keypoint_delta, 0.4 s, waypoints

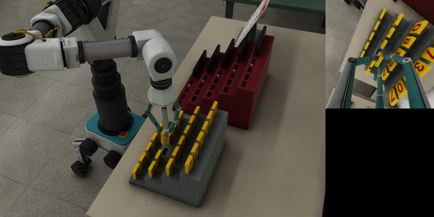R -36 830 747, 0 100 0, 92 0 -40, 16, tips 0 -11 201, 13 8 201, -14 8 200. Base. Camera 1772, -4 70 72, 100 5 0

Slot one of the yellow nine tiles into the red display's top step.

R563436558513500494485500506t500510497i497492498m500494499 B500500500
